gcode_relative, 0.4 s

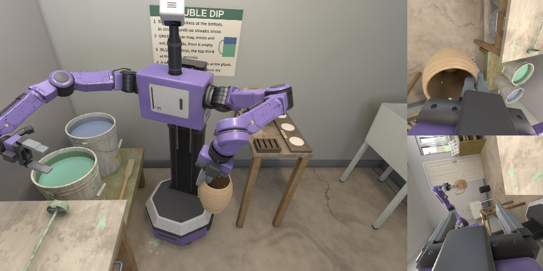R 600 -257 1063, -8 96 -25, 4 -25 -97, 94. L 534 297 1101, 3 -32 -95, 10 -94 32, 10. Base. Camera 992 417 1629, -77 -21 -60, -30 95 5

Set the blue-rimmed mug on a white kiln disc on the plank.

T1 G91 G1 X0.0 Y0.0 Z0.0 A0.0 B0.0 C0.0 S94.0
T2 G91 G1 X0.0 Y0.0 Z0.0 A0.0 B0.0 C0.0 S0.0
M100 (base) 0.0 0.0 15.2
